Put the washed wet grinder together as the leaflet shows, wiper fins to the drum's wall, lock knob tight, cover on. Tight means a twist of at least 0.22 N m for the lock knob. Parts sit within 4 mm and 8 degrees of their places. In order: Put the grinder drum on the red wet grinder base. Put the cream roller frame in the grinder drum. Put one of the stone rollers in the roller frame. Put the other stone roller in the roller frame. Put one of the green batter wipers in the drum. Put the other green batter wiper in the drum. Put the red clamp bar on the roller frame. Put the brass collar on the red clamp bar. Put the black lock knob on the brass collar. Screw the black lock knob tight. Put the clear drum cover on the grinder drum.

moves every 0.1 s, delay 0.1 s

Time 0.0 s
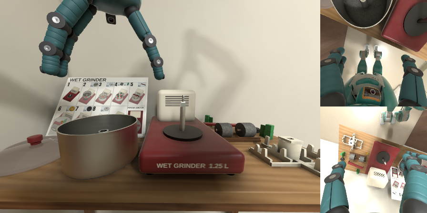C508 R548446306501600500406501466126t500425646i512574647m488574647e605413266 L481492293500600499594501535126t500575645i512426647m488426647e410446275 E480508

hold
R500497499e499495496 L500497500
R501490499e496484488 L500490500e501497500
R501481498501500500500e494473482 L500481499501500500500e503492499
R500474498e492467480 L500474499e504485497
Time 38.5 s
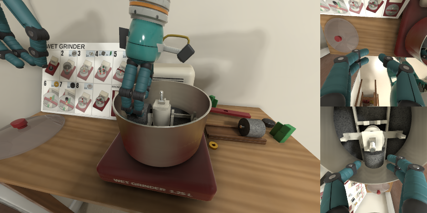C532 R489527305483598503484501401062t500461645i512540646m488539647e573471294 L435508306500600500599500483022t500520646i512481647m488481646e378455259 E498532

R530468504499499496500t500496500i500503500m500503500
R543480505499500495500t500496500i500503500m500504500e529481492
R551491505499500494500i500503500
R554498505499500493500
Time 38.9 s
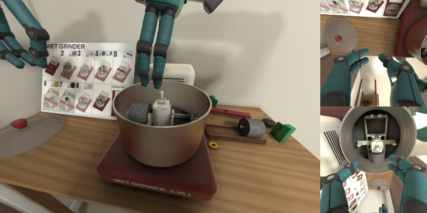C532 R504513307489599503484501401072t500455645i512544646m488544647e586461290 L435508306500600500599500483022t500520646i512481647m488481646e378455259 E498532

R554502506498500493500
R554504506498500493500
R554504506499499492500
R554504505499499492500
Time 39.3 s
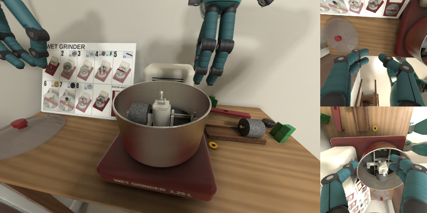C532 R525513309497600501484500401074t500454645i512545646m488545647e597460285 L435508306500600500599500483022t500520646i512481647m488481646e378455259 E498532

R554505505499500493500
R554506506499500493500
R553508506499500493500
R550513506499500493500
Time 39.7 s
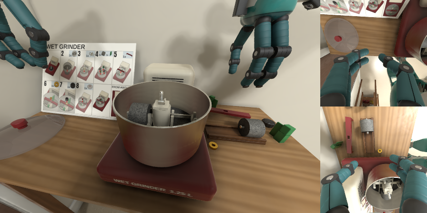C532 R549515311508600499485500401074t500454645i512545646m488545647e610458276 L435508306500600500599500483022t500520646i512481647m488481646e378455259 E498532

R546518505499500494500
R537526503499500495500
R527534502500499496500e508508492
R514540502e503512498
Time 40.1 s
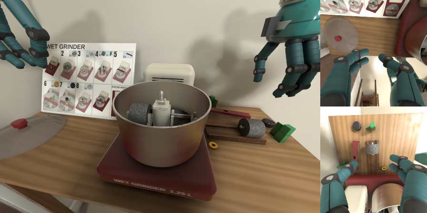C532 R569523312516599497485499401074t500454645i512545646m488545647e618460269 L435508306500600500599500483022t500520646i512481647m488481646e378455259 E498532

R505541501
R500537499
R499528499
R500516500
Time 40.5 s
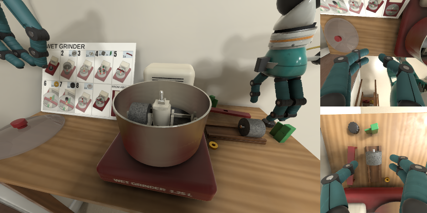C532 R573540313518598497486500401074t500454645i512545646m488545647e619466269 L435508306500600500599500483022t500520646i512481647m488481646e378455259 E498532

R500505500
hold
hold
hold
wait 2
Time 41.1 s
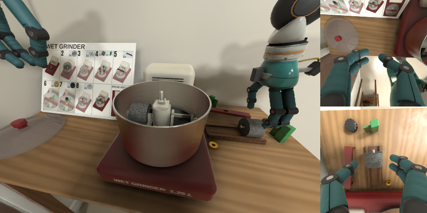C532 R573544313518598498486500401074t500454645i512545646m488545647e618468269 L435508306500600500599500483022t500520646i512481647m488481646e378455259 E498532

R499508500
R499517500
R499523500
R499523501500501500500t500505500i500495500m500496500
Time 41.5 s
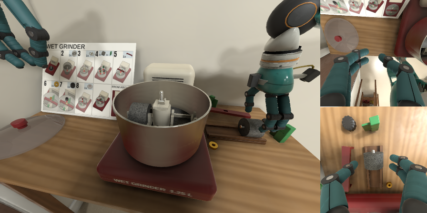C532 R573550313518598497486500401074t500454645i512545646m488545647e618472270 L435508306500600500599500483022t500520646i512481647m488481646e378455259 E498532

R499520501t500513500i500488500m500488500
R500516500i500488500m500488500
R500509500t500511500i500489500m500488500
Rt500508499i500493499m500494499
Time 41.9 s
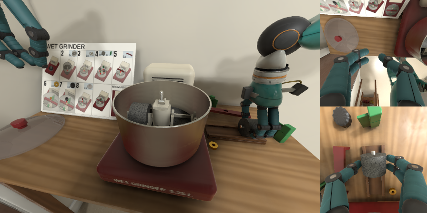C532 R573557313518598497485500401055t500464645i512536646m488536647e616475270 L435508306500600500599500483022t500520646i512481647m488481646e378455259 E498532

Rt500522495i500484497m500484497
Rt500534488i500474493m500474493
Rt500535487i500473493m500474493
Rt500536486i500470492m500471492
R500499499
R500487500
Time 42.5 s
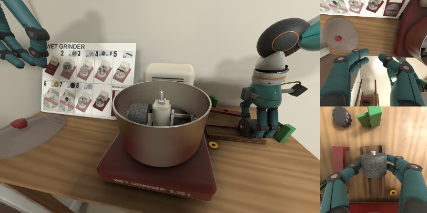C532 R573557313518598497485500401051t500467645i512535646m488535646e616475270 L435508306500600500599500483022t500520646i512481647m488481646e378455259 E498532

R500472500
R500460501
R499455500
R496455500e500476500
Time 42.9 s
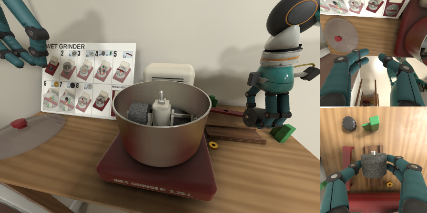C532 R573545313518598498485500401051t500467645i512535646m488535647e618470269 L435508306500600500599500483022t500520646i512481647m488481646e378455259 E498532

R491457499
R482460497
R473464494
R463467492
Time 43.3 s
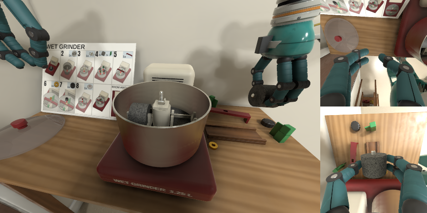C532 R567527312518598498485500401051t500467645i512535646m488535646e617462270 L435508306500600500599500483022t500520646i512481647m488481646e378455259 E498532

R456471490500501500500
R452475490
R450479489
R449481489499501500500
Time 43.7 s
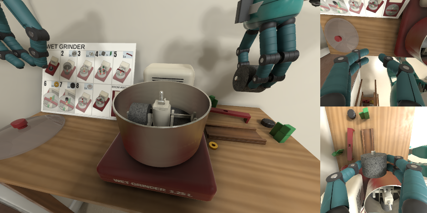C532 R547515308518598498485501401051t500467645i512535646m488535646e607458279 L435508306500600500599500483022t500520646i512481647m488481646e378455259 E498532

R449483489e459489521
R451488489e459481517
R453494489e460485515
R461504491e465498513
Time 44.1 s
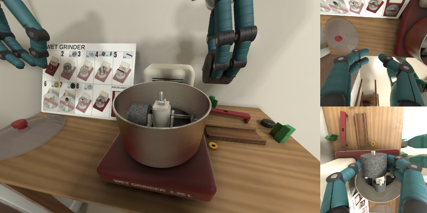C532 R526509303518598497484500401051t500467645i512535646m488535646e590454288 L435508306500600500599500483022t500520646i512481647m488481646e378455259 E498532

R470513493e473507509
R483523496e485513505
R493531498e494517503
R498531499
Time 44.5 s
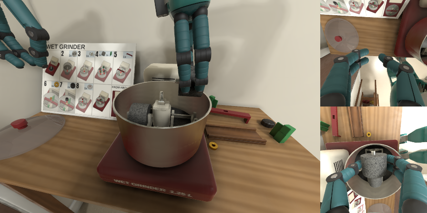C532 R514519301518598497484500401051t500467645i512535646m488535647e577458293 L435508306500600500599500483022t500520646i512481647m488481646e378455259 E498532

R500525500
R500514500
hold
hold
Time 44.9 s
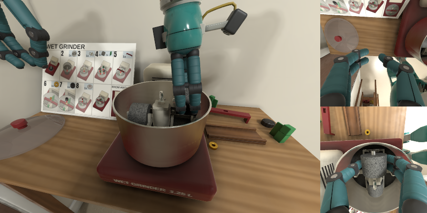C532 R515526301518598497484500401051t500467645i512535646m488535647e577462293 L435508306500600500599500483022t500520646i512481647m488481646e378455259 E498532

hold
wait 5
R499500501500501500500
R499501502500502500500
R499503501
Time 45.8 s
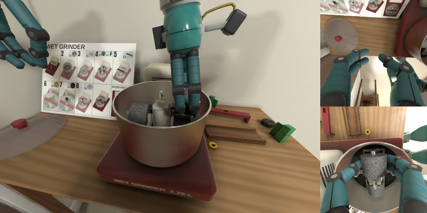C532 R514526301518598497483500402051t500467645i512535646m488535647e577462293 L435508306500600500599500483022t500520646i512481647m488481646e378455259 E498532

R500506500
R500507499
R500507499
hold
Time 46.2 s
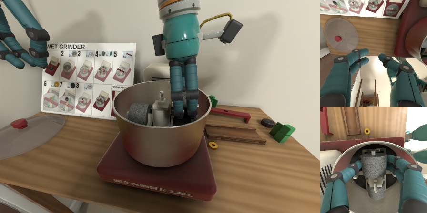C532 R514529301518598497482500402051t500467645i512535646m488535647e577464293 L435508306500600500599500483022t500520646i512481647m488481646e378455259 E498532

hold
hold
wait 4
R500510500
R500520500
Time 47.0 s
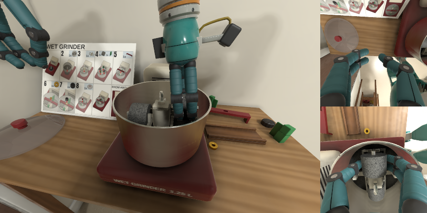C532 R514529301518598497482500402051t500467645i512535646m488535647e577464293 L435508306500600500599500483022t500520646i512481647m488481646e378455259 E498532

R500520500
R499513500
R499507499
hold
